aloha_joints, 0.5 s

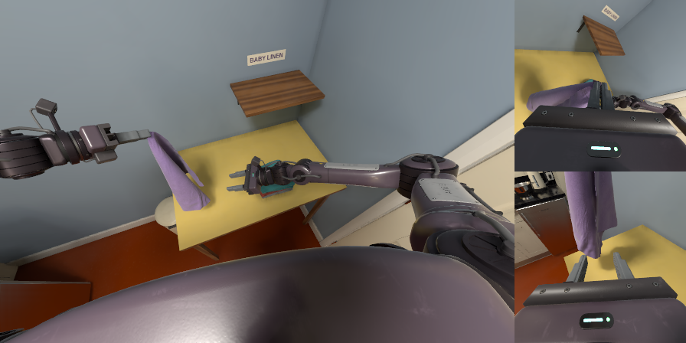R joints 54 45 -94 96 -8 13 51, 477 26 252, 23 88 -41, 97 -26 0, 48. L joints 7 54 18 119 -69 8 109, 507 223 515, 56 -72 -41, -38 -66 64, 2. Torso joints 943. Base. Camera 125 -12 841, 54 -10 -83, -18 -98 0
[0.118, 0.942, 0.305, 2.085, -1.198, 0.145, 1.899, 0.02, 0.936, 0.790, -1.634, 1.681, -0.134, 0.220, 0.897, 0.44, 0.943, 0.000, 0.000, 0.000]

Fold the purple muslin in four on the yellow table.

[0.207, 1.075, 0.176, 1.950, -1.212, 0.420, 1.755, 0.01, 0.928, 0.792, -1.647, 1.657, -0.125, 0.286, 0.864, 0.44, 0.943, 0.000, 0.000, 0.000]
